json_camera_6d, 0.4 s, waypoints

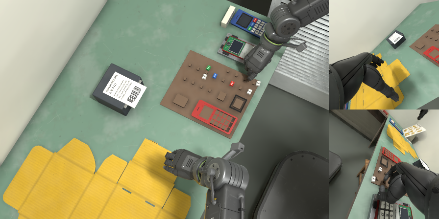R 288 -115 1243, 11 29 95, -71 70 -13, 8, tips 14 24 90, 15 54 91, 5 36 62, -8 34 55, -18 33 49. L 63 138 1002, 9 30 95, 88 43 -22, 81, tips 13 10 103, 18 -89 104, 3 -90 105, -11 -90 102, -24 -88 86. Camera 2010, -9 -30 -95
{"right": {"position": [0.288, -0.115, 1.243], "rotation": [0.701, 0.656, -0.281, -0.705, 0.696, -0.134], "gripper": 0.008, "thumb": [0.014, 0.024, 0.090], "index": [0.015, 0.054, 0.091], "middle": [0.005, 0.036, 0.062], "ring": [-0.008, 0.034, 0.055], "little": [-0.018, 0.033, 0.049]}, "left": {"position": [0.063, 0.138, 1.002], "rotation": [0.474, -0.852, 0.221, 0.875, 0.429, -0.222], "gripper": 0.081, "thumb": [0.013, 0.010, 0.103], "index": [0.018, -0.089, 0.104], "middle": [0.003, -0.090, 0.105], "ring": [-0.011, -0.090, 0.102], "little": [-0.024, -0.088, 0.086]}}

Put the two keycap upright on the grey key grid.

{"right": {"position": [0.289, -0.090, 1.249], "rotation": [0.919, 0.342, -0.196, -0.385, 0.886, -0.259], "gripper": 0.008, "thumb": [0.014, 0.024, 0.090], "index": [0.015, 0.054, 0.091], "middle": [0.005, 0.036, 0.062], "ring": [-0.008, 0.034, 0.054], "little": [-0.018, 0.033, 0.049]}, "left": {"position": [0.063, 0.138, 1.002], "rotation": [0.474, -0.852, 0.221, 0.875, 0.429, -0.223], "gripper": 0.081, "thumb": [0.013, 0.010, 0.103], "index": [0.018, -0.089, 0.104], "middle": [0.003, -0.090, 0.105], "ring": [-0.011, -0.090, 0.102], "little": [-0.024, -0.088, 0.086]}}
